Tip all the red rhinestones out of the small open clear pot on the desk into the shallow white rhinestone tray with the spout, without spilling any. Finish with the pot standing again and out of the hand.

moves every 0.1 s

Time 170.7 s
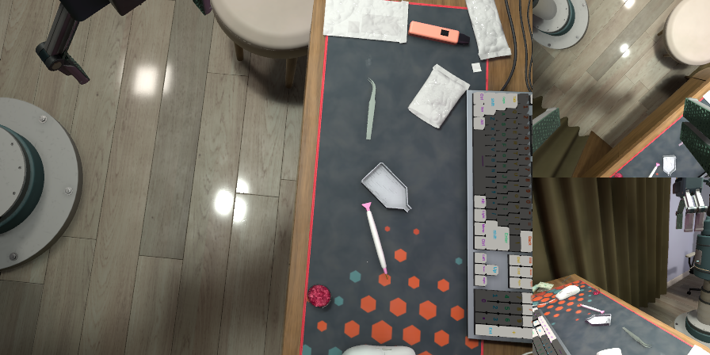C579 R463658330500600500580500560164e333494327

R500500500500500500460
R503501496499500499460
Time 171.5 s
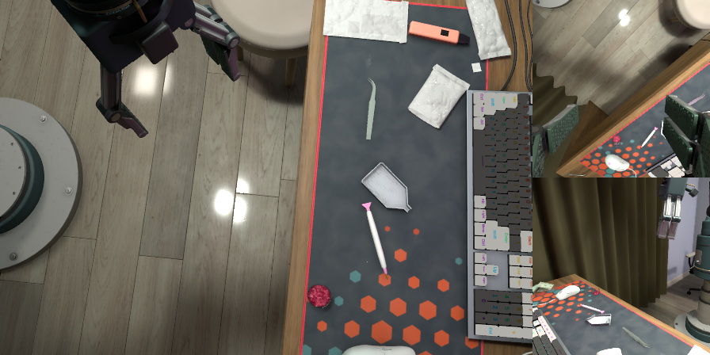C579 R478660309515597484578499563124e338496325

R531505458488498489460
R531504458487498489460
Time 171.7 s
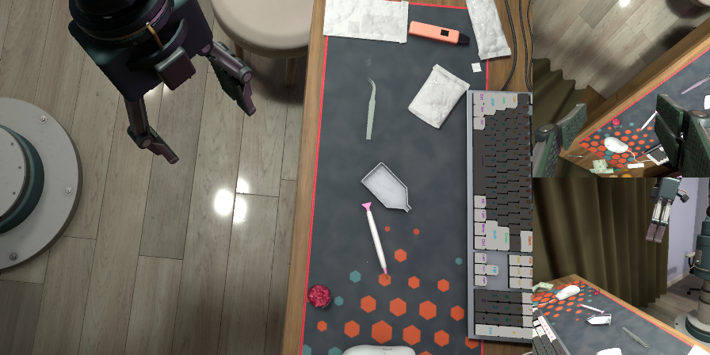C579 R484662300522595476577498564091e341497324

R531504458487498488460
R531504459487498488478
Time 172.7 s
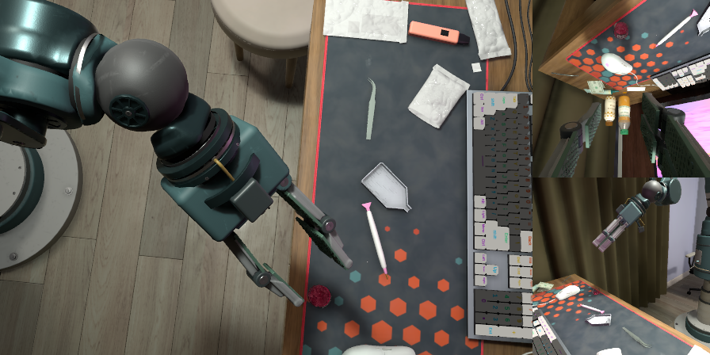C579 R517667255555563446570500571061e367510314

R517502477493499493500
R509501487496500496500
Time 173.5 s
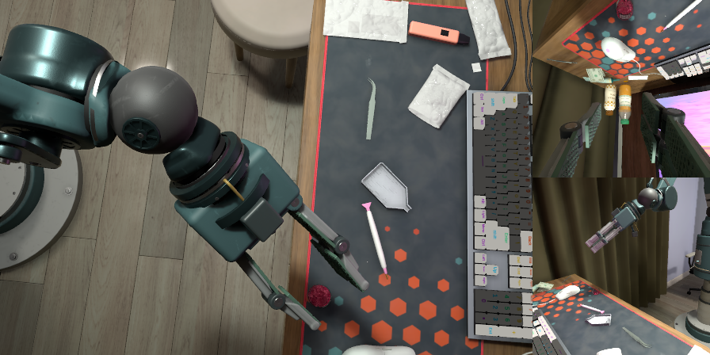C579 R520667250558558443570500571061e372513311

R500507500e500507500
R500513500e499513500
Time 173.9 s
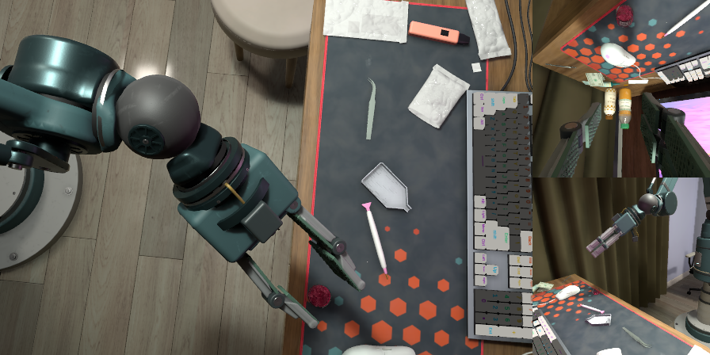C579 R520674250558557443570500571061e372519311

R501525500e503523500
R500523500e502521500
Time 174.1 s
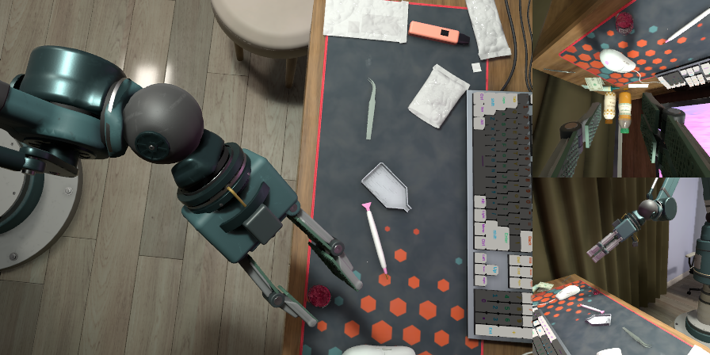C579 R521680250558557442570500571061e373524311

R500520501e500519500
R500518500e499518500
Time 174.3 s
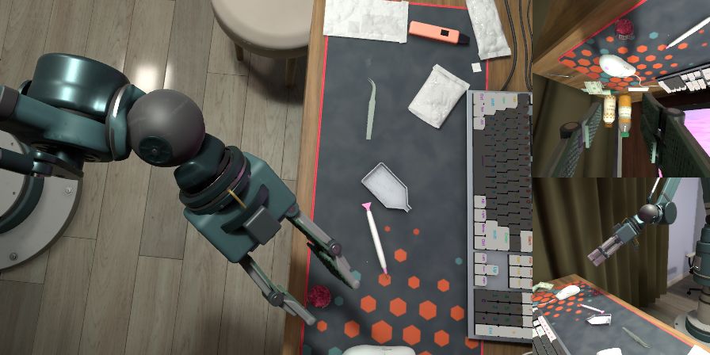C579 R521684250558557442570500571061e373528311

R500517500e498518500
R500518500e498519500
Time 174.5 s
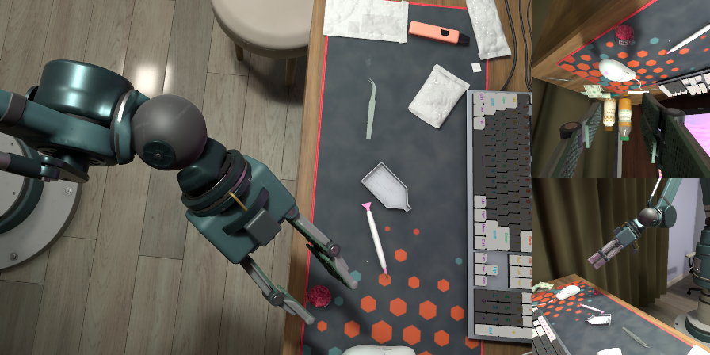C579 R520688250558557443570500571061e373532311

R500520500e499520500
R500520500e500520500
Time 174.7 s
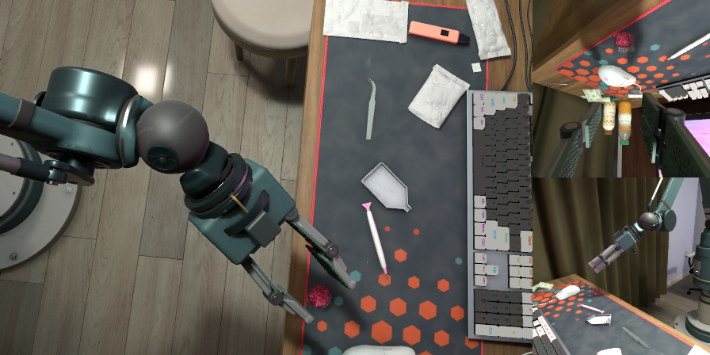C579 R521692250558557443570500571061e373537311

R500521500e500521500
R500521500e500521500
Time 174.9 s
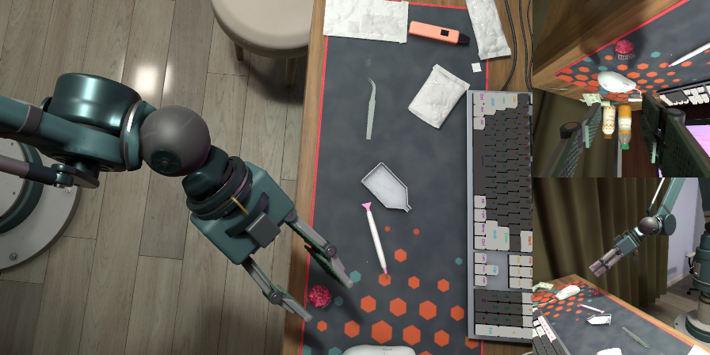C579 R521697250558557443570500571061e373541311

R500521500e500521500
R500520500e499520500
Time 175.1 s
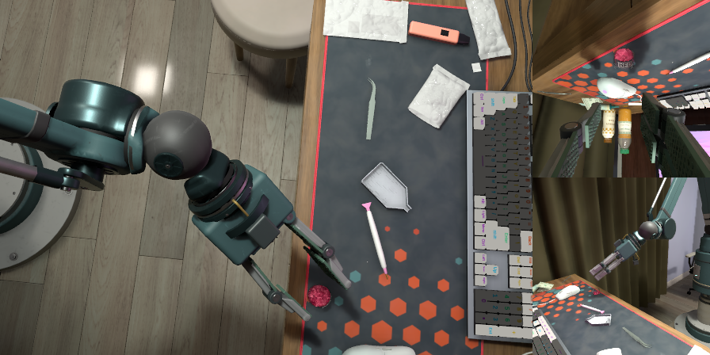C579 R521702250558557443570500571061e373546311

R500519500e500519500
R500517500e498518500
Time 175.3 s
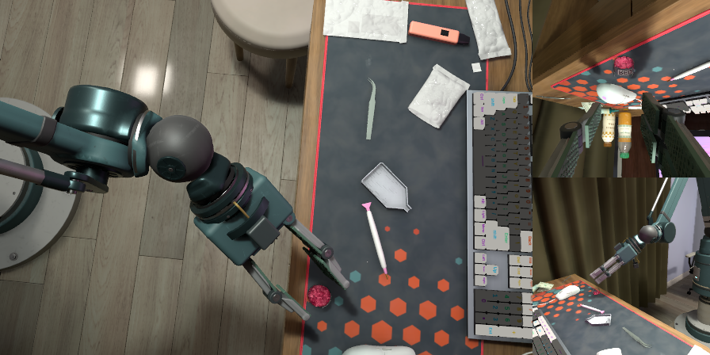C579 R520706250558557443570500571061e373550311

R500513500e495516501
R500507500e496510500
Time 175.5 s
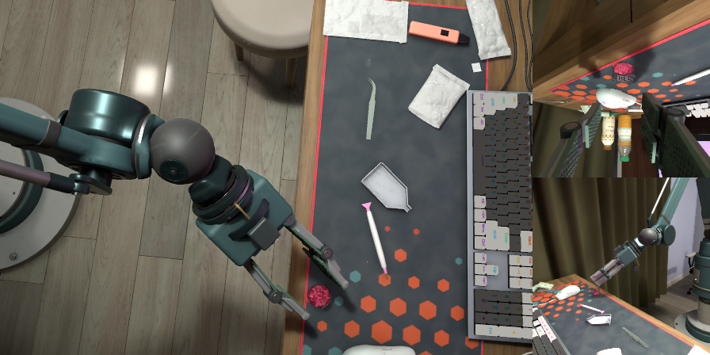C579 R521708250558557443570500571061e372554311

hold
hold
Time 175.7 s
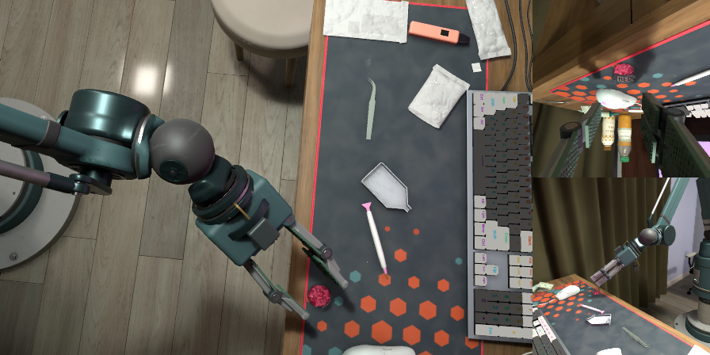C579 R521708250558557443570500571061e372555311

hold
R500501500
hold
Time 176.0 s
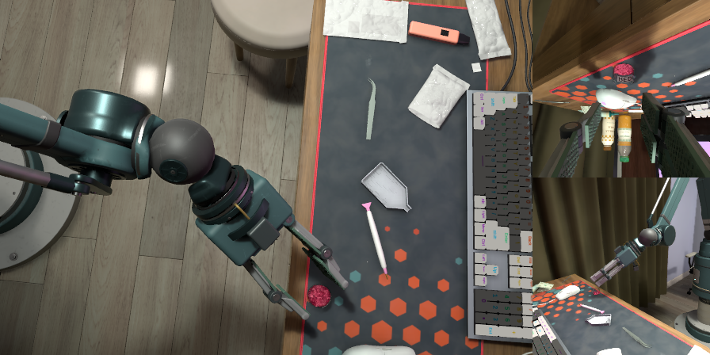C579 R521708250558557443570500571061e372555311

R500501500499500499500
R500502500497500497500
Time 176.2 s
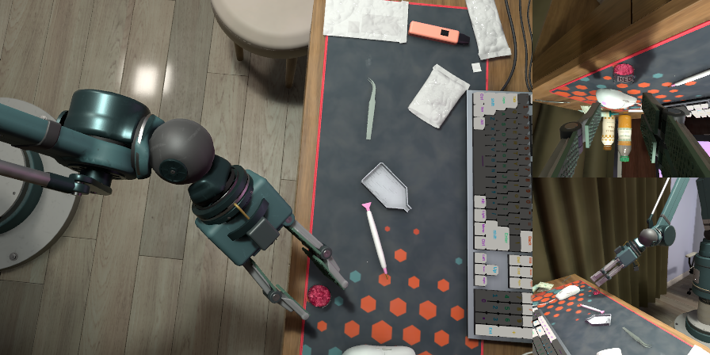C579 R521709250559557442570500571061e372555311

R500504500494500494500
R501506500492500491500
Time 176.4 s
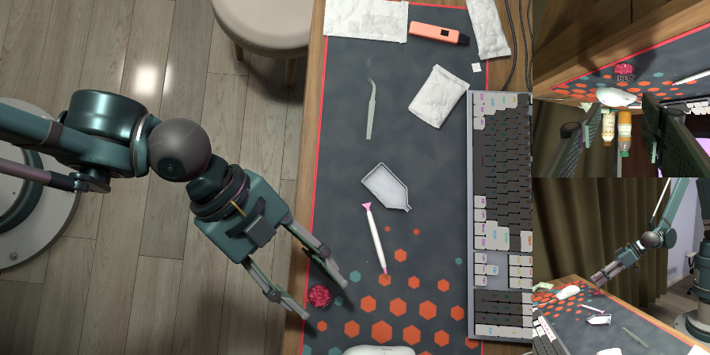C579 R520709250561552440570500571061e374556312

R502509499490500489500
R503510498488500488500
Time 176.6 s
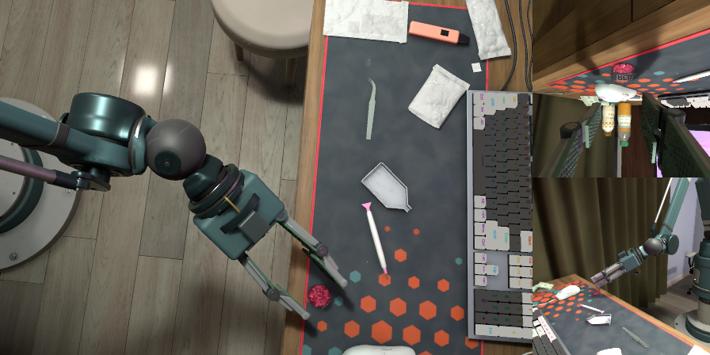C579 R521711250565542437570500572061e380560312

R504511498488501487500
R504512498488501487500
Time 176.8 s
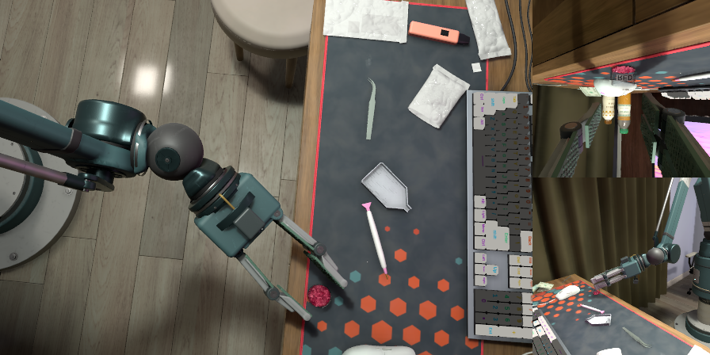C579 R522713249569529433570499572061e388567311

R503514499488501488500
R501515500488501488500
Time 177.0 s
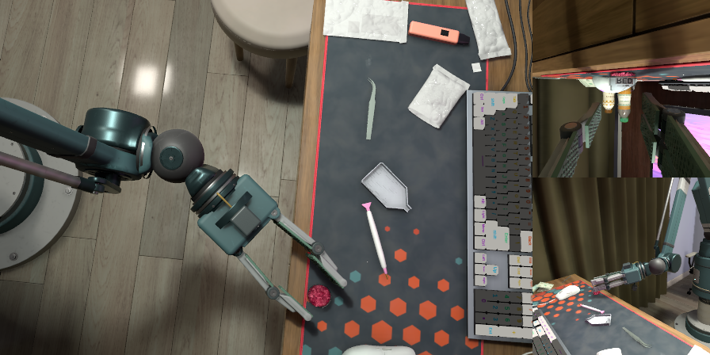C579 R522716249571516431570499572061e397576311

R500515500491501491500
R500512500495500496500
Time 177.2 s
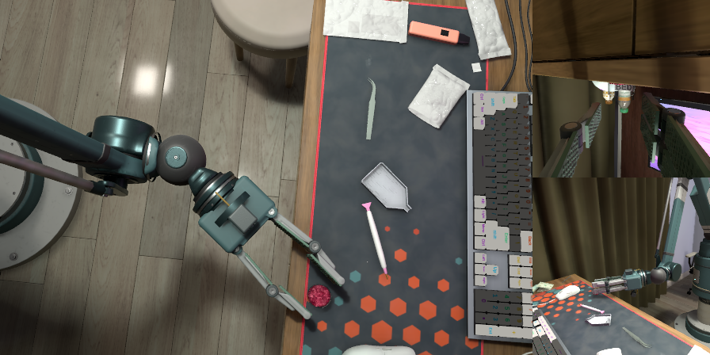C579 R522720249572505430570500572061e404584310

R500508500
R500505499500501500500
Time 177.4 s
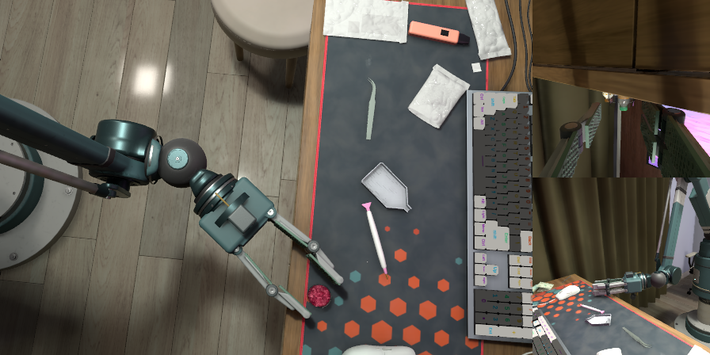C579 R522721249572503431570500572061e406587310

hold
R501501500
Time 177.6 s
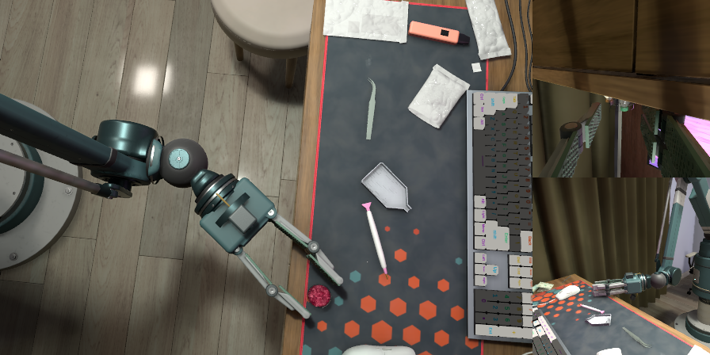C579 R522722249571503430570500571061e407588310

hold
hold
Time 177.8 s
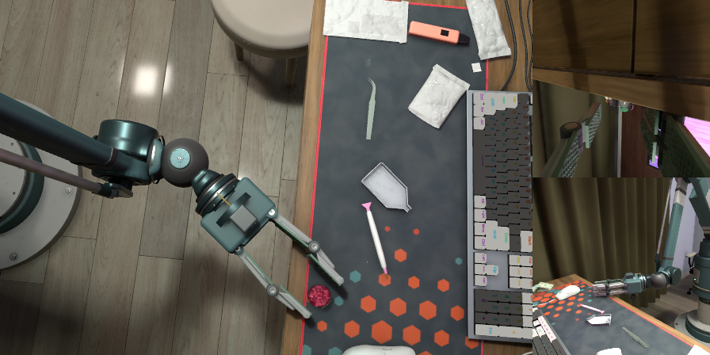C579 R522722249571503430570500571061e407588310

hold
R499500500500500500474
hold
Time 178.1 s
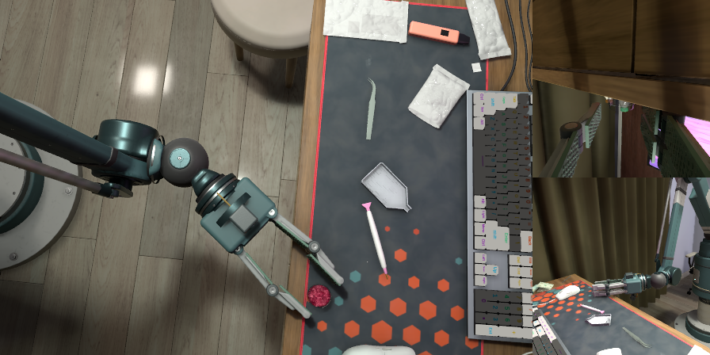C579 R522722249571503430570500571061e407588310

R500500500
hold
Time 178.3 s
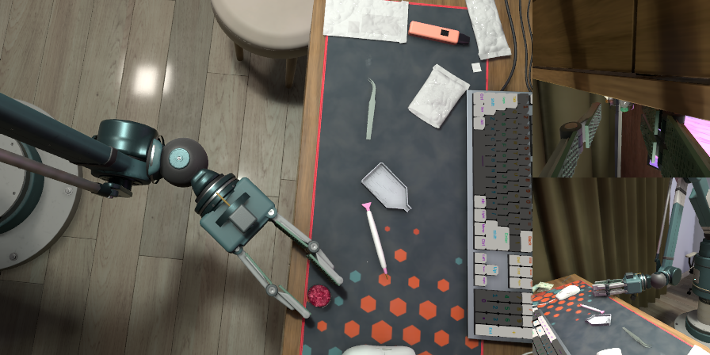C579 R522722249571503430570500571061e407588310

hold
hold
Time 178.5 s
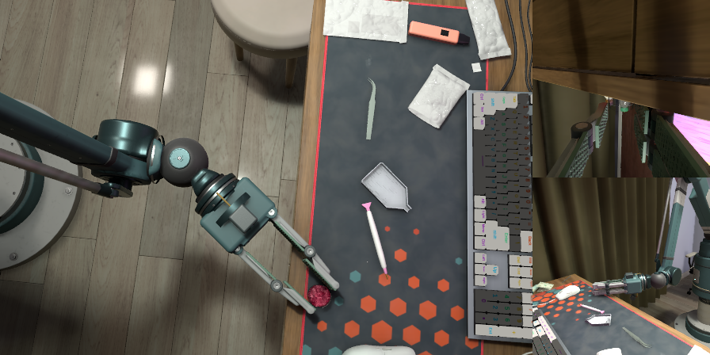C579 R522722249571503430570500571036e407588310

hold
hold
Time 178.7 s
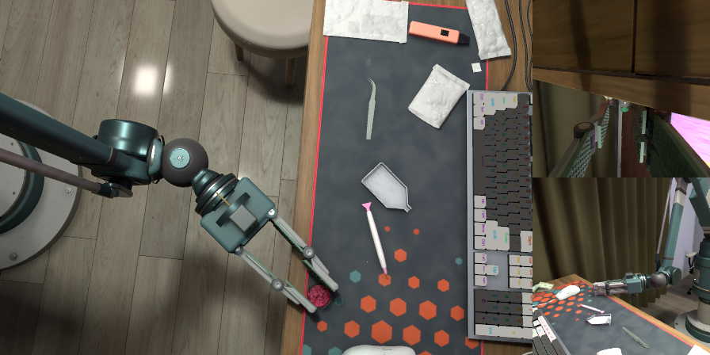C579 R522722249571503430570500571036e407588310

hold
hold
R500493499503500500500
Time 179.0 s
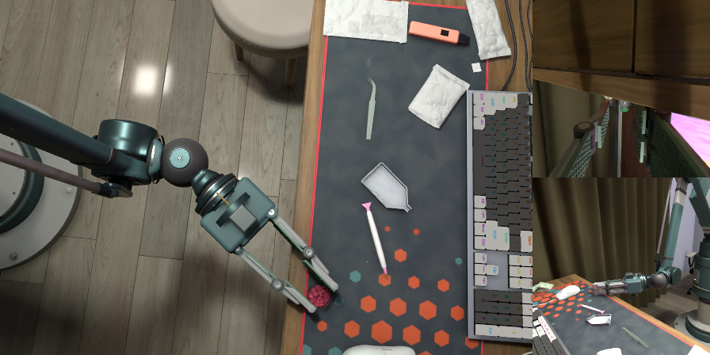C579 R522722249571503430570500571036e407588310

R501486500506500501500
R504482505512500502500
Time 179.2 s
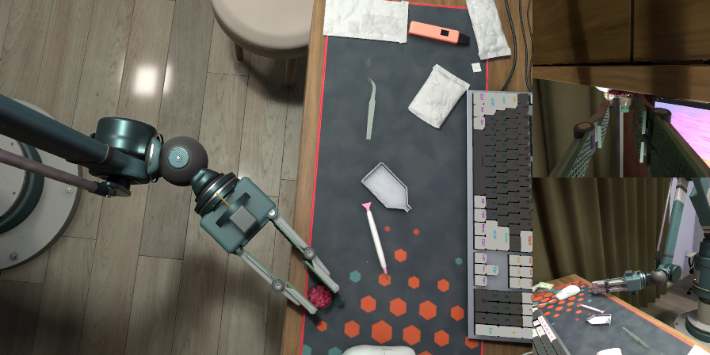C579 R522719249571507430570497571036e403583311

R510483512518501502500
R514486522522502502500
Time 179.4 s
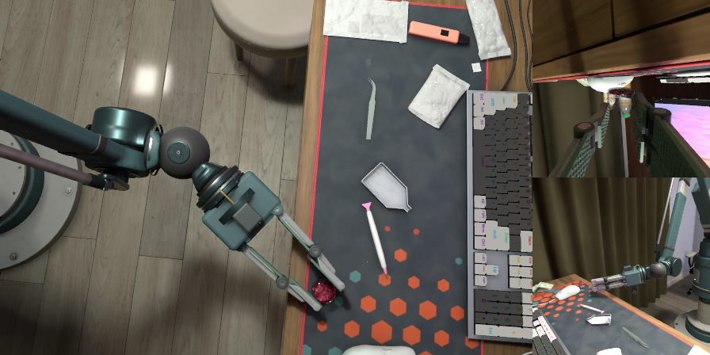C579 R525715251570517431571489569036e396575313

R519491531524503502500
R522494538523504501500
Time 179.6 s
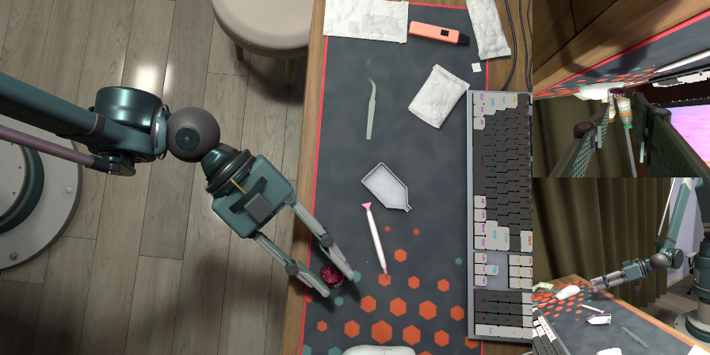C579 R529713258568531433573477564036e390568316

R524497541522504500500
R526500542522504500500
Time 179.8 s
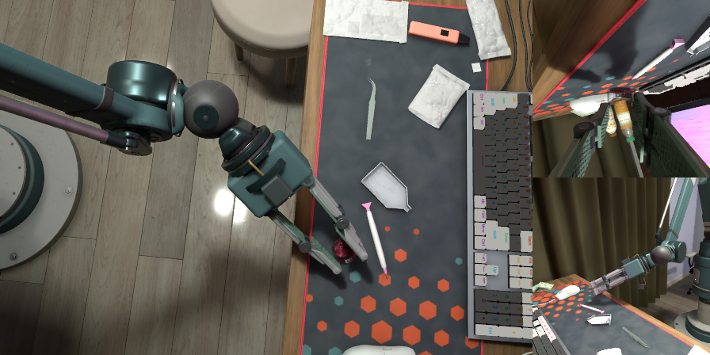C579 R534713267565542437576467556036e387565320

R525501541522504500500
R525503541522505499500
